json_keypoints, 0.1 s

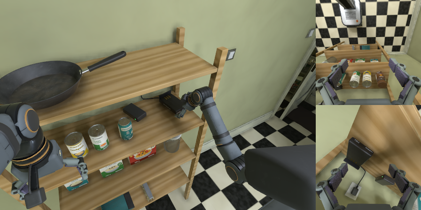R 693 -226 80, 63 3 -78, -54 73 -41, 106. L 402 338 272, 0 0 -100, 0 100 0, 106. Camera 115 210 709, 67 -35 -65, -46 -89 -1
{"right": {"points": [617.8, -229.3, 173.4, 726.9, -272.5, 105.6, 658.7, -180.0, 54.0]}, "left": {"points": [402.4, 338.2, 391.6, 402.3, 401.3, 271.7, 402.3, 275.3, 271.6]}}

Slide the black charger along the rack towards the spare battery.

{"right": {"points": [656.1, -231.8, 164.0, 755.3, -282.6, 86.9, 702.6, -174.1, 50.5]}, "left": {"points": [402.3, 338.0, 391.7, 402.2, 401.1, 271.7, 402.2, 275.1, 271.6]}}
